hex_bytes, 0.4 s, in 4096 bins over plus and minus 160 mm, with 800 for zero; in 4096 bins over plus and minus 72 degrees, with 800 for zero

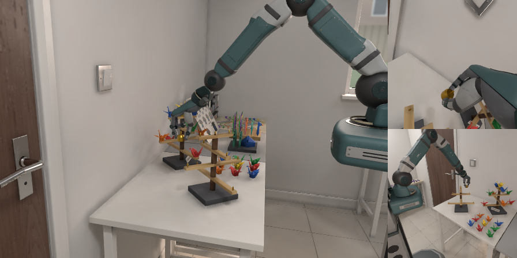R -39 277 1052, -1 100 -1, -93 -1 36, 12, tips 16 27 124, 16 64 125, 6 45 63. Base. Camera 506, 1 23 97, 100 -3 0

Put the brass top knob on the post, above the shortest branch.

6B33AC59B8027F9851FFF800800800800800800800800800800800800
